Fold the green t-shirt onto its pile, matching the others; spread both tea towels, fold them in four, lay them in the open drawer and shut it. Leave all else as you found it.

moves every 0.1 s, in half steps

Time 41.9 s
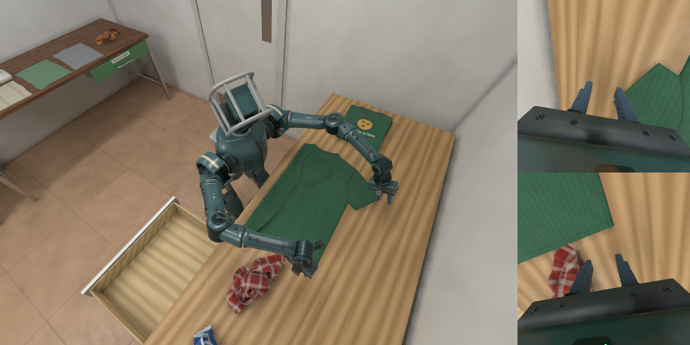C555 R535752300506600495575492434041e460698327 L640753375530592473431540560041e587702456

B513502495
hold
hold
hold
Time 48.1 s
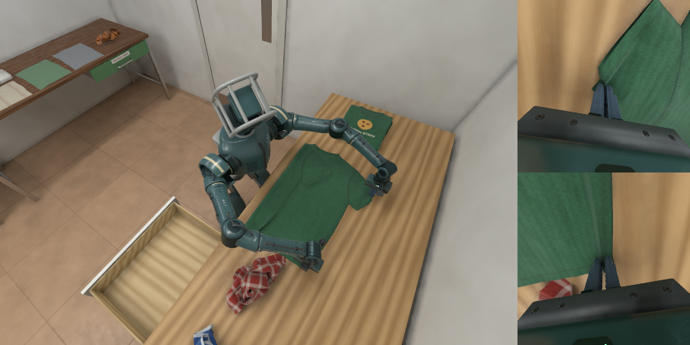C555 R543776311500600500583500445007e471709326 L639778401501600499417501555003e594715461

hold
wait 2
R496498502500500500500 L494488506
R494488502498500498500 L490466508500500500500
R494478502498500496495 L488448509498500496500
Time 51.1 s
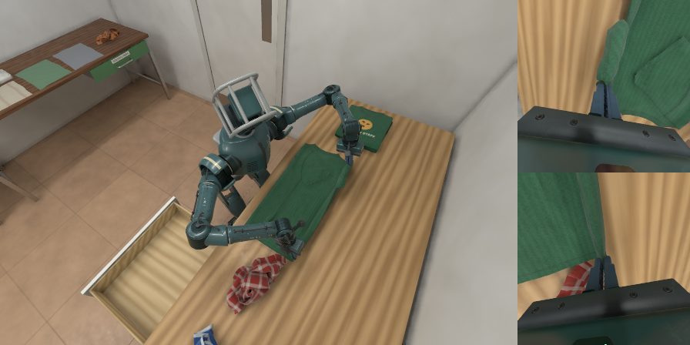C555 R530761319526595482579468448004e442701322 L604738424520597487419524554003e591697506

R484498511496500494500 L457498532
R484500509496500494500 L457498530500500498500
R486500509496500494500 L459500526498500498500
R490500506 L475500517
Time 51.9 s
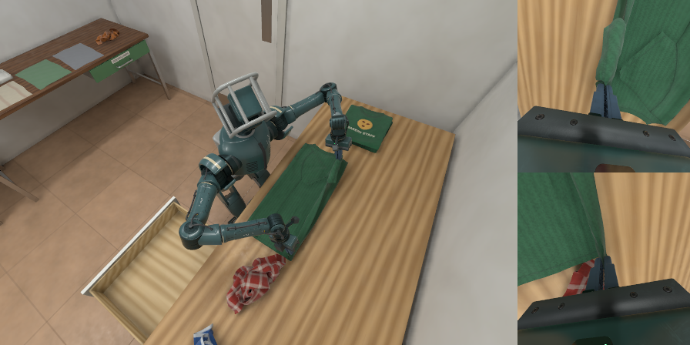C555 R527760322531593479577463449004e436702322 L594738431522596485420526553003e589699513

hold
R500500500500500498500
hold
hold
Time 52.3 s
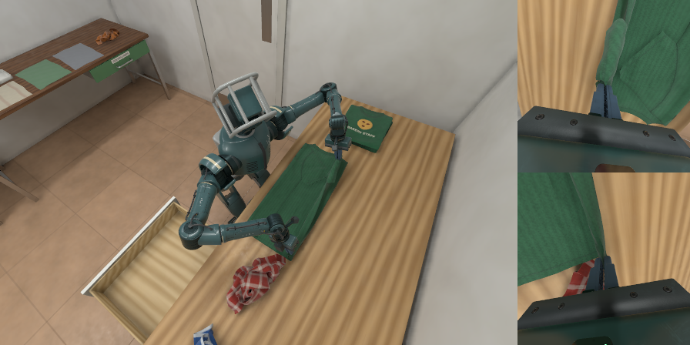C555 R527760322531593479577463449004e436702322 L594738431523596485420527553003e589699513

hold
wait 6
R500500498 L500500498 B499500500
R500500496 L500500496 B498501500
R498500492 L500500494 B498502500
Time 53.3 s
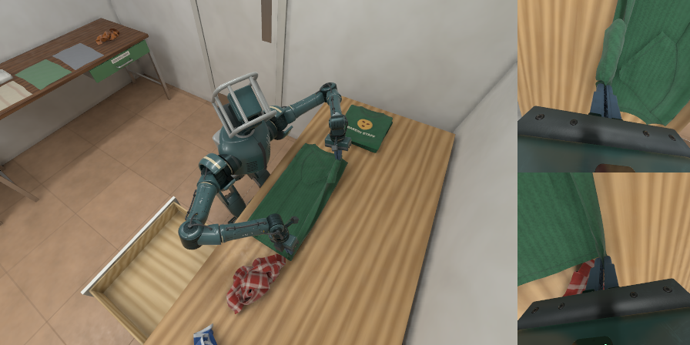C555 R526760322531593479577463449004e435702323 L594738431523596485420527553003e589699513

R498500492 L500500492e500488492 B498504500
R500500490 L500500490 B497504500
R499500488 L499498488 B496505500
R497500484 L497500486 B496506500
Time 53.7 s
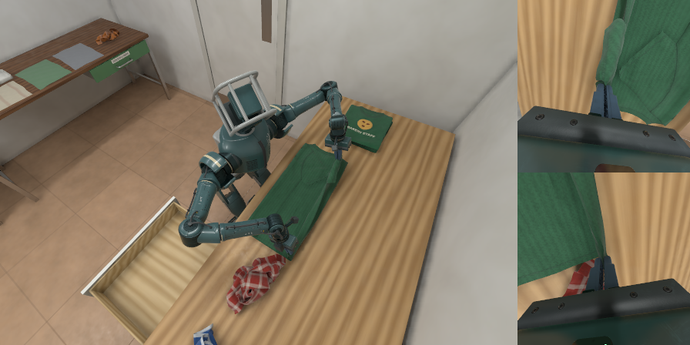C555 R526760322531593479577463449004e435702325 L594738431522596485420527553003e589697513

R497500482 L497500482 B495507500
R499500482 L499500480 B494507501
R497500480 L499498480 B494508501
R497500476 L497500478 B493509500
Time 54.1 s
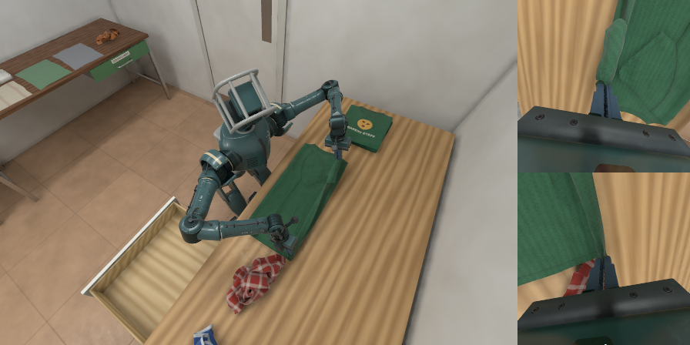C555 R527761322531593480577463449004e435703328 L594738431523596485420527553003e590696513

R497500474 L499500476 B493510500
R497498474 L497500474 B492510500
R497500474 L497500472 B492511500
R497500470 L497500470 B491511500
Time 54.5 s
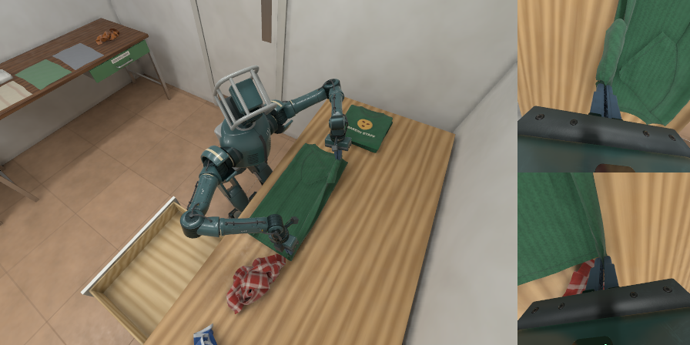C555 R526761322531593480577463449004e434704333 L594738431523596485420527553003e592694513

R497500470 L497498470 B491512501
R497500468 L497500468 B491512501
R497500468 L497500466 B490513500
R497498468 L497500468 B490513500
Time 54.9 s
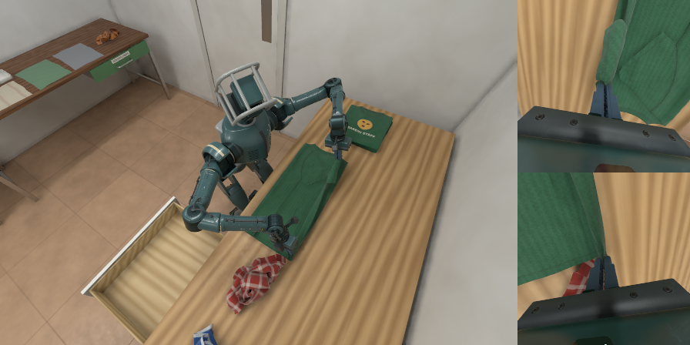C555 R526760322531593480577463449004e435705340 L594738431522596485420527553003e593693513

R495500466500502500500 L497498466 B489514500
R497500466e504498500 L497500466 B490514500
R496502464e504498500 L496500464 B489514500
R496500464e504498500 L496500464 B489514501
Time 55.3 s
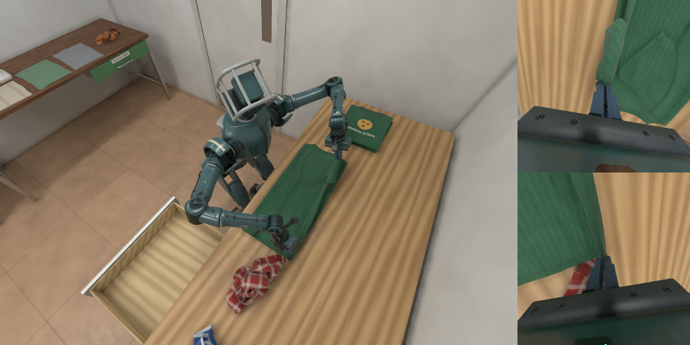C555 R526761322531593479577463448004e436705347 L594738431522596485420527553003e594691513

R494500464 L496500464 B489514501
R496498464 L496500464e494488464 B489515500
R496500462 L496500462 B489515500
R497500466 L496498464 B489514500
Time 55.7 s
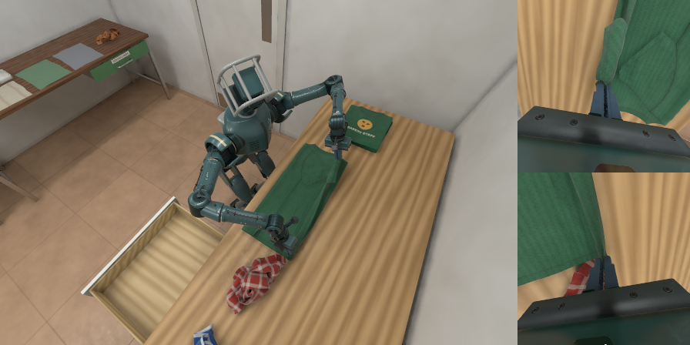C555 R526760322531593479577463448004e437705354 L594738431523596485420527553003e594689513

R495500466 L496498464 B490514501
R494502464 L496500464 B490514501
R497498466 L497500466 B490514500
R497500466 L497500466 B489513500
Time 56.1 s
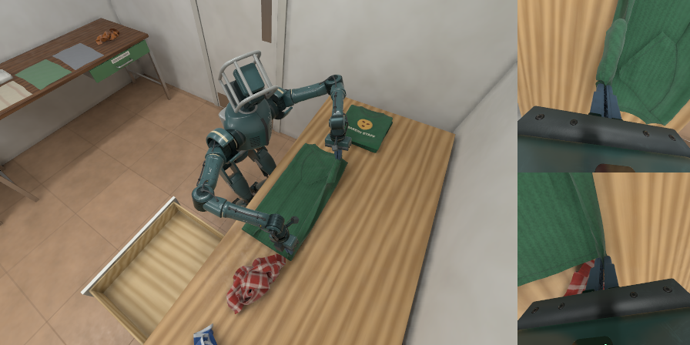C555 R526760322531593479577463449004e440706361 L594738431522596485419527553003e594689513

R495500468 L495500468 B490513500
R497500470 L497500468 B491512501
R499500470 L497500470 B491512500
R497500470 L497500472 B491511500
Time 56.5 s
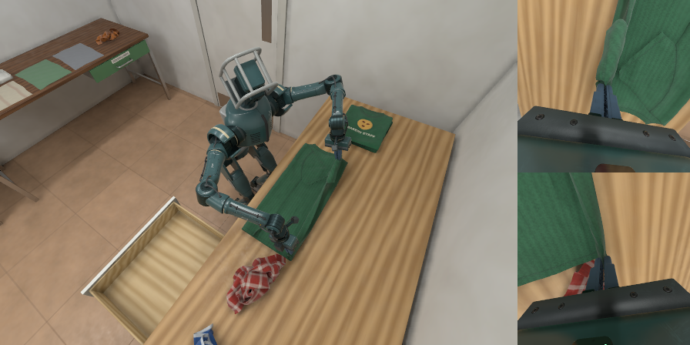C555 R526761322531593479577463449004e442707367 L593738431522596485419527553003e593689513

R495500472 L497498472 B491511500
R497500474 L499498474 B492510501
R497502476 L499500476500502500500 B493510501
R497500478 L497500478 B494509500
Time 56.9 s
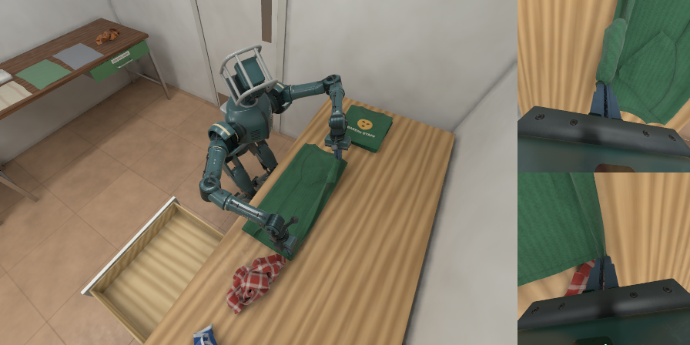C555 R526760322531593479577463449004e445708372 L594738431522596485420527553003e592689514

R499500480 L497500480e491494480 B494508500
R499500480 L497500480 B494507500
R497500482 L497500482 B495507500
R497498486 L497500486 B496506500
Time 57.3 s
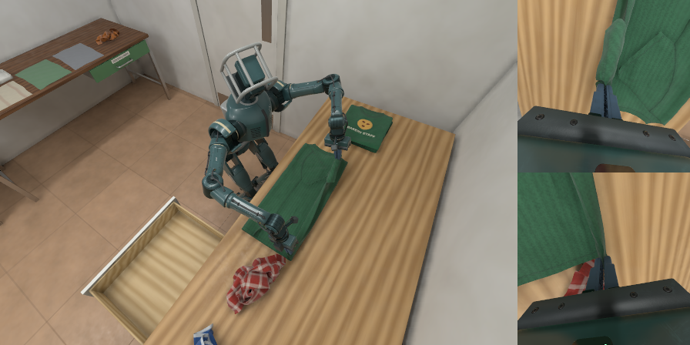C555 R526760322531593479577463449004e447708376 L593738431522596485420527553003e590688514

R499500488 L499500488 B496505500
R500500490 L500500492 B497504500
R500500492 L500500492 B498503500
R500500494 L500500494 B498502500
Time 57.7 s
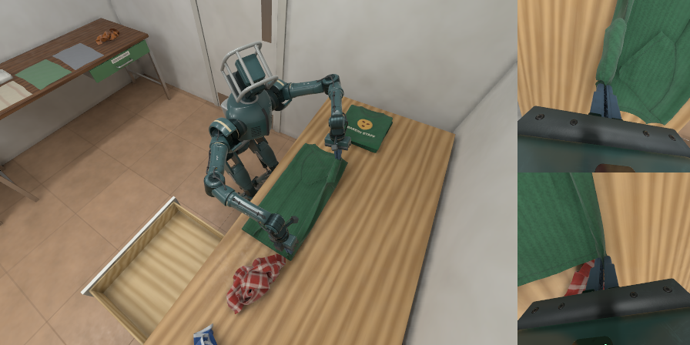C555 R526760322531593479577463449004e449709378 L594738431522596485420527553003e590688514

L500500496
hold
hold
hold
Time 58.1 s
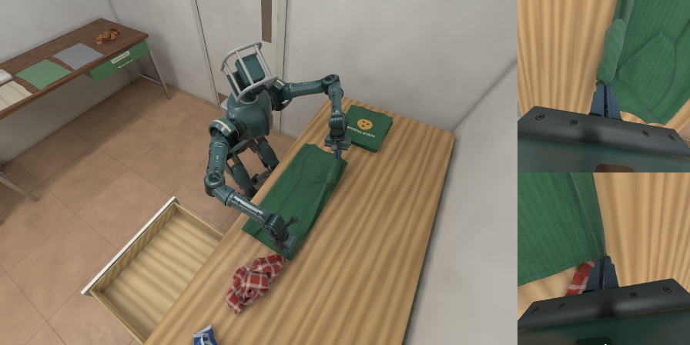C555 R526760322531593479577463449004e448709379 L593738431522596485420527553003e590688514

hold
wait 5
R496502502498500496500 L484508511
R492504506496500494500 L469516521
R488504509496500492500 L459518528
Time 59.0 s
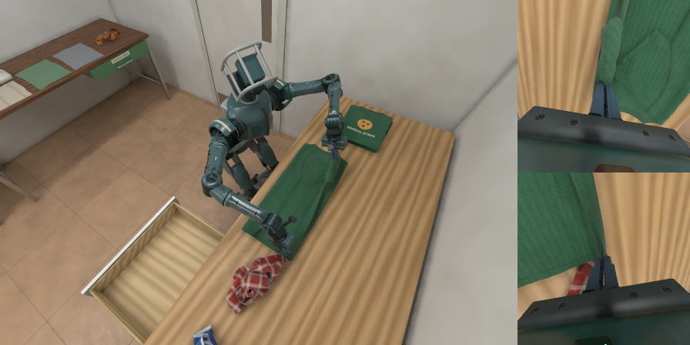C555 R525761323533592477576460449004e446709379 L589740434522596485420527553003e590689516

R488504509496500492500 L461518528
R488504507496500494500 L461520526
R490504508496500494500 L461520526500500500500
R488508509496500492500 L461528526e503498512
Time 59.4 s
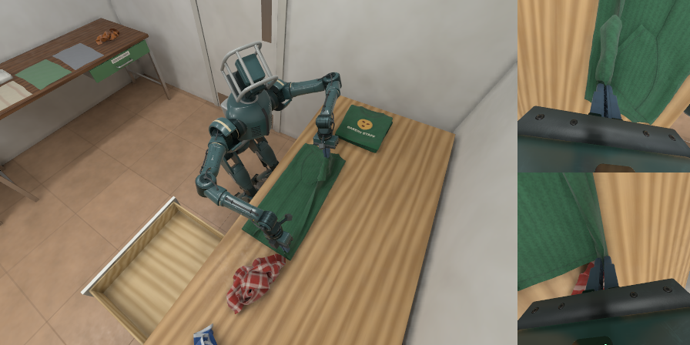C555 R522762325538589475574455451004e439710379 L581744439523596485420527553003e592689519

R488512509496500492500 L465534526
R486514509496500494500 L465540524502500502500
R486514509496500494500 L465540524
R486514509496500492500 L463540526502500502500
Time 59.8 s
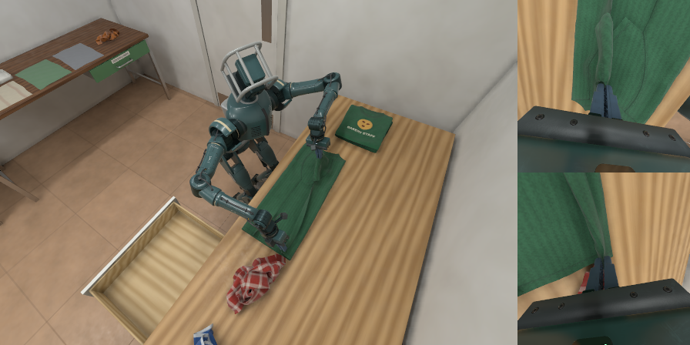C555 R520765327542586472572450452004e433712380 L573752444522596485420526554003e593690520

R486514509496500492500 L465538524
R490514508 L471540519
R492516506498500496500 L477544517502500502500
R492516504498500496500 L479544515e502510492
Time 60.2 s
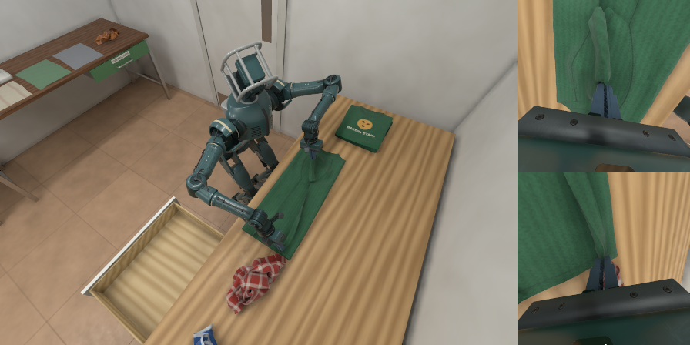C555 R518768328545584470570446453004e428714381 L567760448521597486420525554003e594693520

R492514504 L481542513
R492514506498500498500 L479544513500500502500
R494516506498500498500 L481544513
R494518504 L486546511502500504500
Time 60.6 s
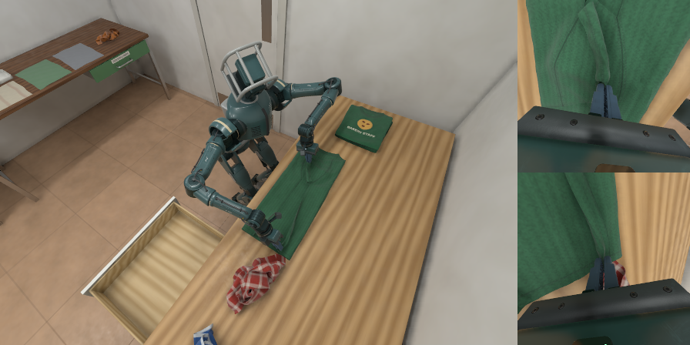C555 R516771329546583469569445454004e425715381 L563769451520597486419524554003e594696518

R494518502502500502500 L492546506504500506500
L496530502
R498504500 L498512500502500502500
L500500500
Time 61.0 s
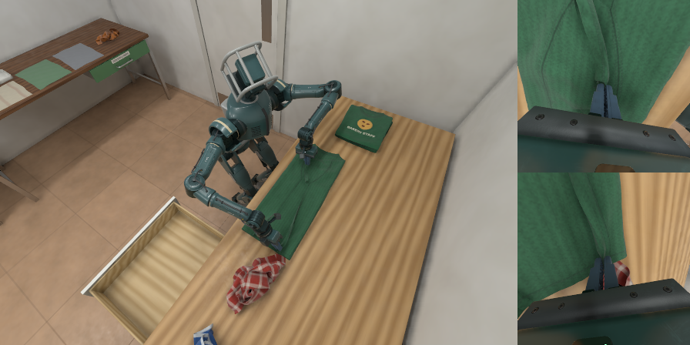C555 R515773329545584470570446453004e425715381 L562774451517598488419521554003e595700517

hold
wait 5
R500502500502500504510 L500500500502500504510
R500502500506500510508 L500500500504500506500
R500502502507500512500 L500500502504500508500
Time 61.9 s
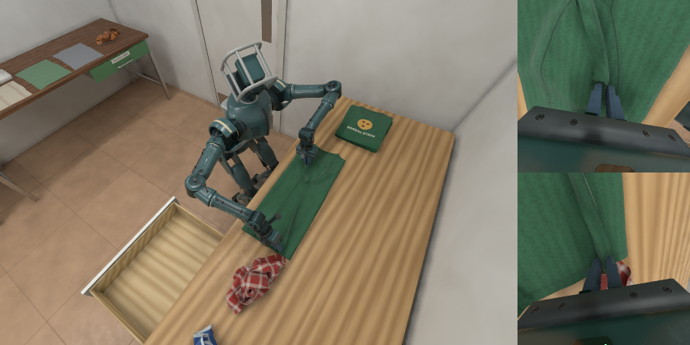C555 R515773329543586472571449452014e427715381 L563774451515598490418518555013e595700517

R500502502507500512505 L498500502504500508506
R498502502509500512500 L498500502504498508500
R498502502509500514500 L498500502506498508500
R492502504509500514500 L492500504506500508500
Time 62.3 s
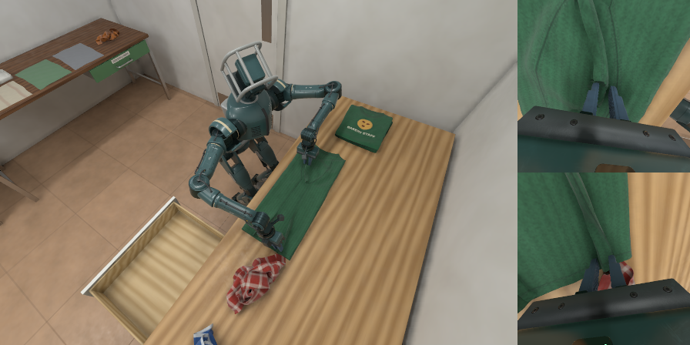C555 R515774330535591477576458450019e431714380 L562774452510599494417511554019e596701518

R486502511509500514500e514488497 L486500509504500506500
R481502513509500514500 L482500511504500506500
R479502515511500516500 L483500513504500506500
R479502513511500516500 L483500513504500506500
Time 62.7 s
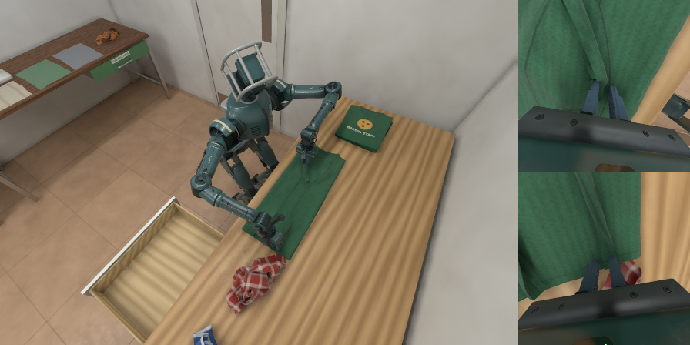C555 R512774332527595482579468448019e433712380 L559774454506600497417507555019e596702517

R481502513511500516503 L483500513504500506503
R481502513511500516500 L483500513504500506500e500496502
R481502513511500516500 L483502513504500506500
R479502513509500514500 L482500511504500508500
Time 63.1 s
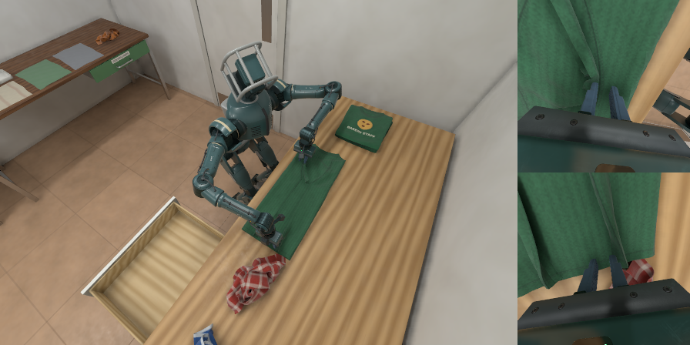C555 R508774335516598489582481446022e436712379 L556774456502600499416502555022e596701518

R479502513509500514500 L482500511504500508500
R479502515511500516500 L483500513504500506500
R483496513511500516504 L485498513504500506504
R490476510506500510500 L490480510
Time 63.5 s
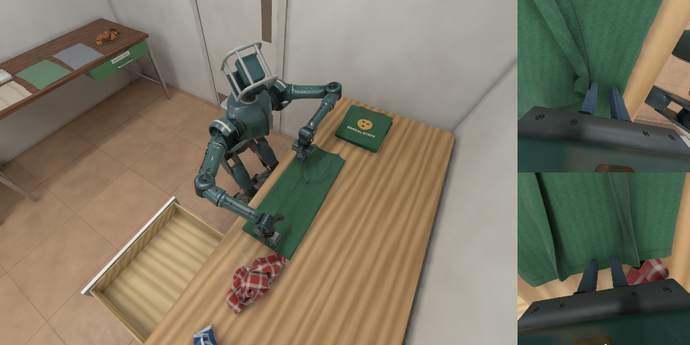C555 R503775338504600497583495445026e438711379 L552774459496600503417495555026e596702518

R498454510502500504503 L498460508500500502504
R502442510502500502500e502472504 L504446506
R500442508502500504504e504474504 L504446506500500500503
R502440508502500504500e506476504 L504446506
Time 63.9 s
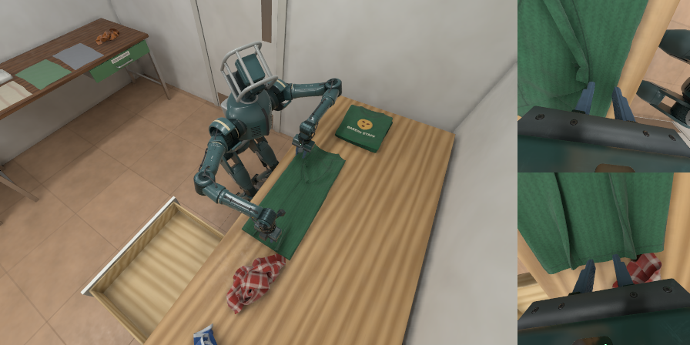C555 R503764340501600499583498445033e438707380 L552765460495600503417495555033e596698521

R500446508 L504450506
R502464506 L502468504
hold
hold
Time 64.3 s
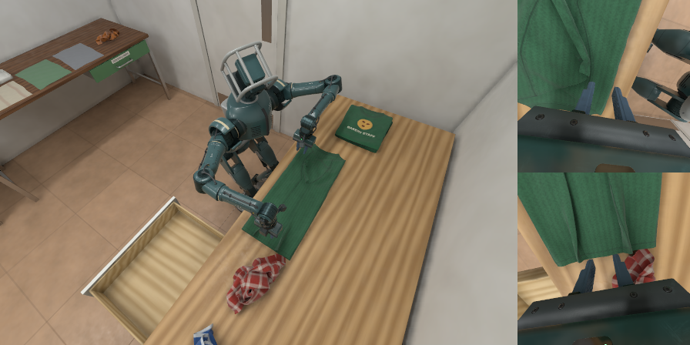C555 R503756341501600500583499445033e439704380 L553758461496600503416495555033e595695523

hold
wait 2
R502500502 B500499499
R504500506500498502500 B501498499
R506500508 L500500500 B502497498
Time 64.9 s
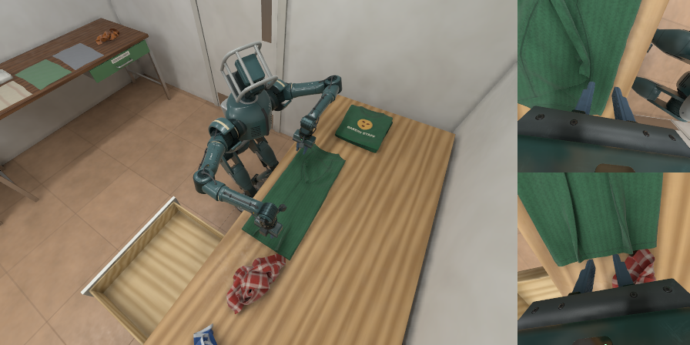C555 R503756341500600500584500445033e439704380 L552758461496600503417495555033e595695522

R508500510 B502496498
R509500512 B502495497
R509500514 B503494497
R511500516500498500500 B504493497
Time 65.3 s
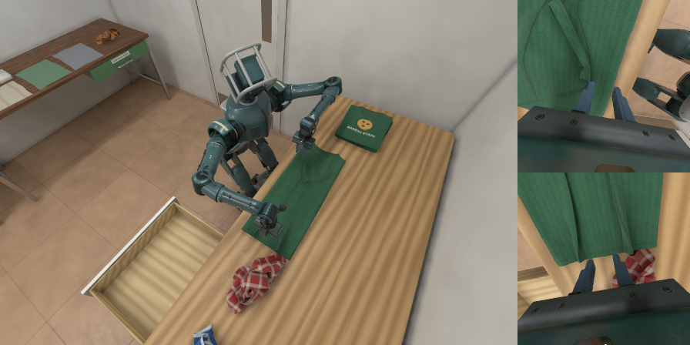C555 R503756341500600500583500444033e438704378 L551758458496600503417495556033e595695519

R515502517 B504493497
R515500519 B504492496
R515500521500498498500 B504491495
R517500523 B505490495
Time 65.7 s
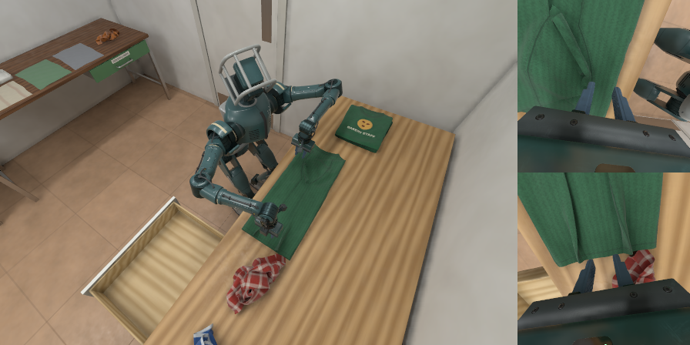C555 R503757341500600499583500445033e436704375 L550758453496600503418495557033e594695514

R517500523500498500500 B505490494
R521500525 B505489494
R521500529500496500500 B506488494
R521500529 B506488494
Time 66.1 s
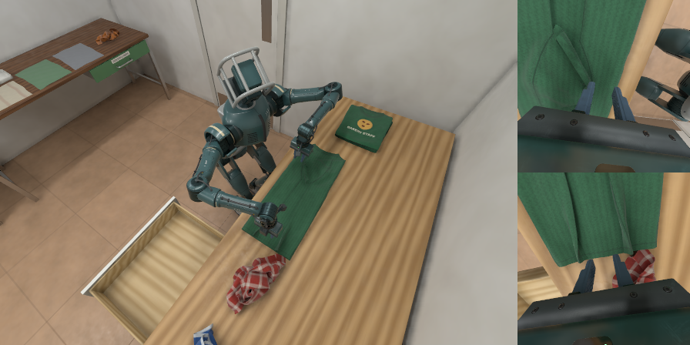C555 R503757341500600499584500445033e434704370 L547758447496600503419495558033e593695507

R523500531502496500500e510488502 B507487493
R525500533 B507487493
R525498533500498500500 B507486493
R525502533500498500500 B507486492
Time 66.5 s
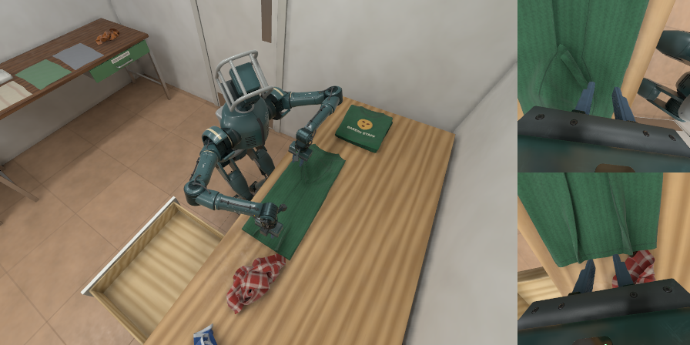C555 R504756341500600500583500445033e432702365 L545758439496600503420495560033e591695499

R526500537500496500500 B507485492
R526500535 B507485492
R528500537500496500500 B507485492
R528500539 B508485492
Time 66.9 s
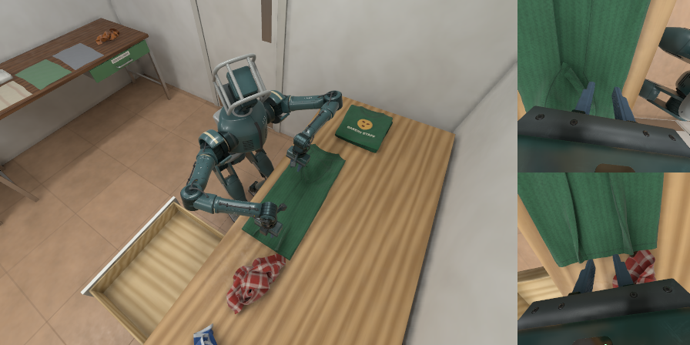C555 R503756342500600500583500445033e431701359 L541758432496600503421495561033e589695490

R528500537500496500500 B508484492
R530500539 B508484492
R528500539500496500500e522490501 B508484491
R530500539e522486503 B508484491
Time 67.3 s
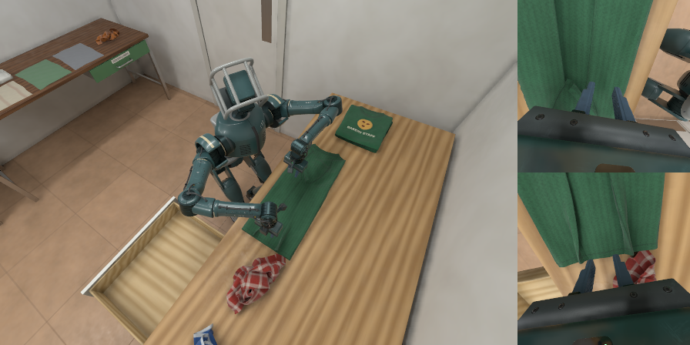C555 R503757342500600499583500445033e430700353 L537758422496600504423495563033e587695480

R530498537500496500500 B508484491
R528500539 B508484492
R528500539502496500500 B508484492
R528502539 B508484492
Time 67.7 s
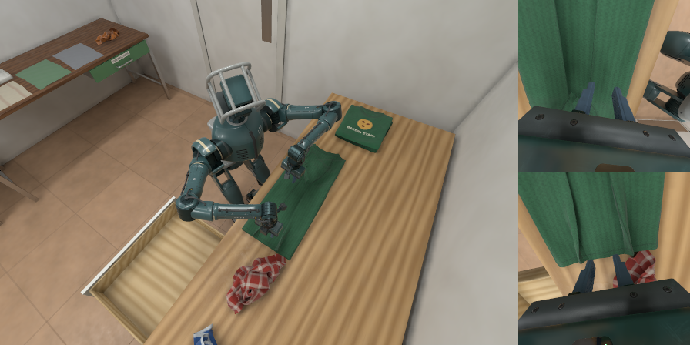C555 R504756342500600500583500445033e429699348 L533758413496600504424495565033e584695470

R530500539500496498500 B508484491
R528500537 B508484491
R528500537500496500500 B508484492
R528500535 B508485493
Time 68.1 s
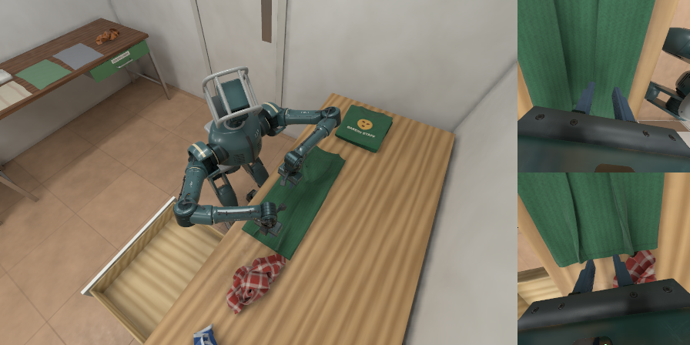C555 R503757342500600500583500445033e428698342 L529758405496600504426495567033e581695460

R528500535500496500500e528488505 B507486493
R526500535 B507486492
R523498533500498500500 B507486492
R521500531500496500500 B507487493
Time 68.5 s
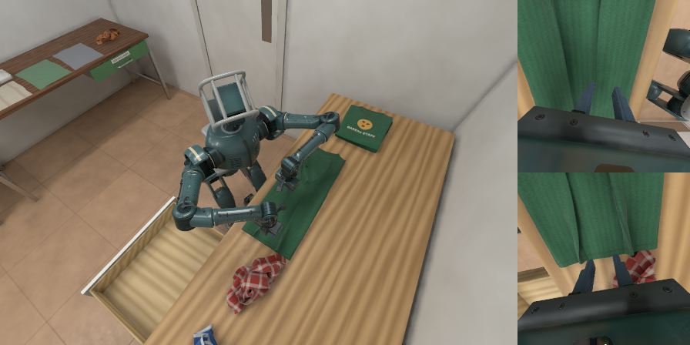C555 R504756342500600500583500444033e429696337 L525758397496600504428495569033e579695451

R521500529 B506487494
R523500531 B506488494
R521500527502498500500 B505488494
R519500525 B505489494
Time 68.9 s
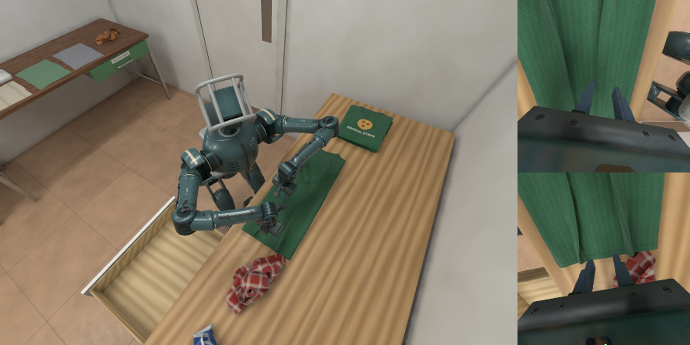C555 R504757342500600500583500445033e430696333 L522758391496600504429495570033e576695444

R517500523500498500500 B505490494
R517500523 B505491495
R517500521500498500500 B505491496
R515500519500498500500 B504492496
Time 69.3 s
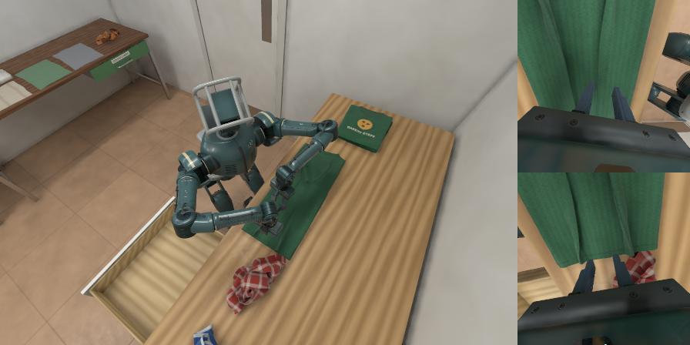C555 R504756342500600500583500445033e430696331 L519758386496600504430495571033e574695438

R511500516500498500500e512492505 B503493496
R511500516 B503494496
R509498514500498500500 B503495497
R508500510 B503495498
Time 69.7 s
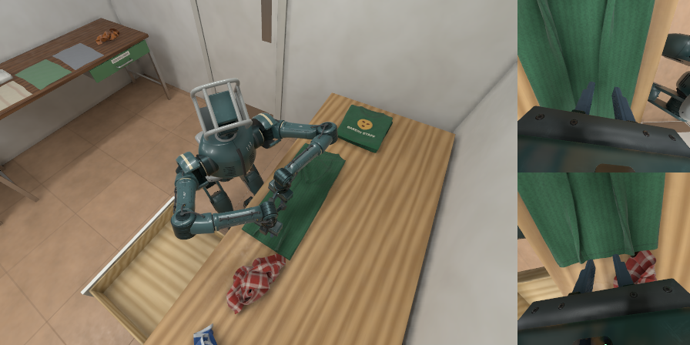C555 R503756342500600500583500445033e430694329 L517758383496600504431495572033e572695434

R506500508 B502496498
R504500508 B501497498
R504500506
B501499500
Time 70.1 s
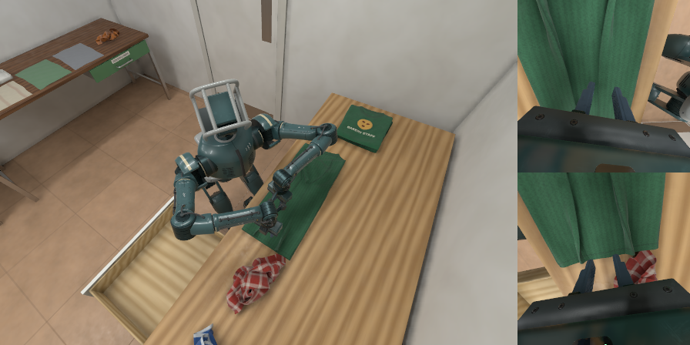C555 R503756342500600500583500445033e430694328 L516758382496600504431495572033e572695433

hold
hold
hold
hold
R478502509 L517502471500494498503
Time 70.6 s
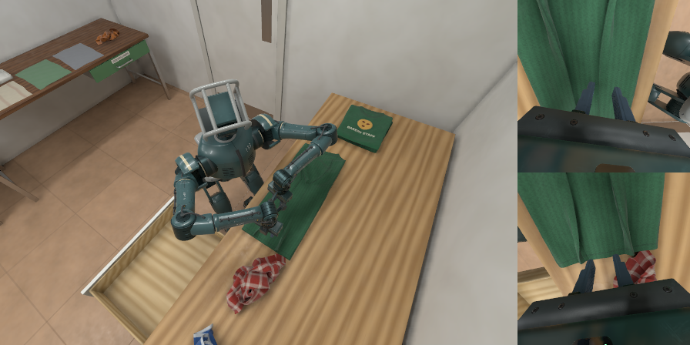C555 R504756342500600500583500445033e430695328 L516758382496600504431495572033e572695432

R459504520500500500503 L536504442498488498504
R449506524 L543506428498484498500
R449506524 L545506428496484498500
R447506524 L545506426496484496500e485504473
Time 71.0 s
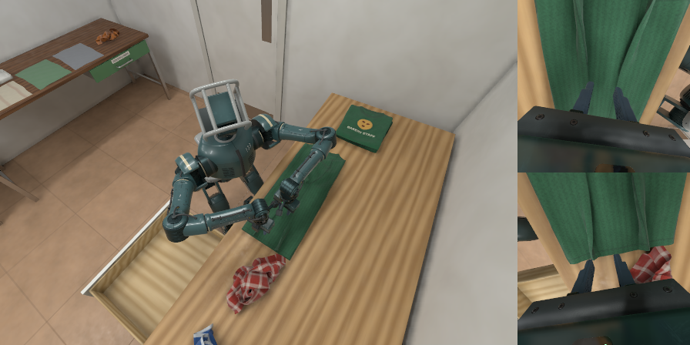C555 R495757346500600500583500445036e422695327 L523759371497600503425496566037e570698428

R447506524500500500504 L543506428496484496503e483502473
R447506524 L543504428496486496500e481506469
R451506522 L539506428498486498500e479510467
R467508513 L515508427498490498500
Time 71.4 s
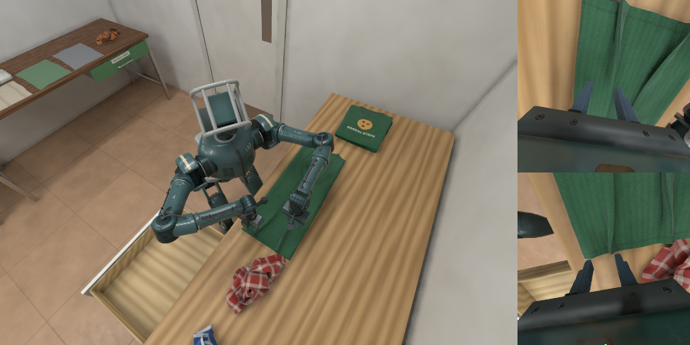C555 R483759351500600499583500445040e413695326 L533760354499600501417499556040e566699422

R482512507 L485510431
R490512502 L469510431
R492512502 L467512429
R492512502 L469512431
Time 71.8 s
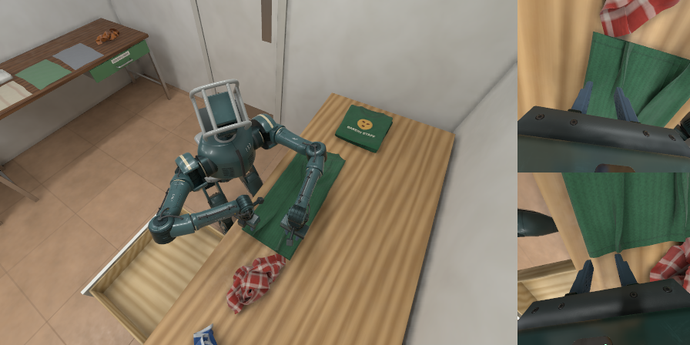C555 R480761352500600500583500445040e411696326 L529763340500600500416499555040e556702410

R492512502 L469512431498500500503
R492512502 L469512431
R494512502 L471512433
R496508502e496498500 L480506457
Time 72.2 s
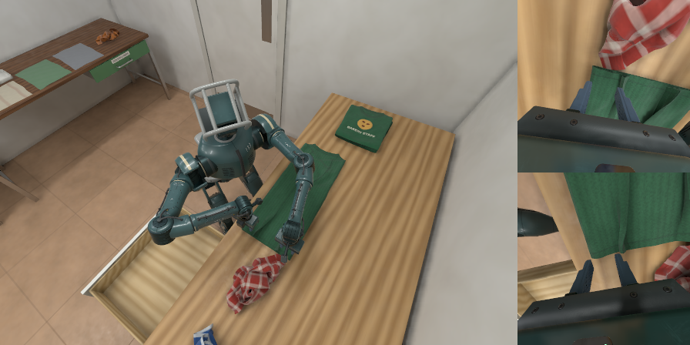C555 R479764353500600500583500445040e410697325 L523765325500600500416499555043e542707398

Re498494502
Le498490500
L502500500
hold
